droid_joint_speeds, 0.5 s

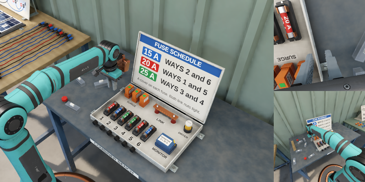R joints 13 -7 109 0 78 6, 567 -118 80, -1 -1 -100, 32 95 -1, 24. Camera -330 -598 1032, 67 26 -70, 35 -94 -1

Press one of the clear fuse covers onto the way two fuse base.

[-0.14, 0.34, -0.37, 0.00, 0.03, 0.13, 0.78]
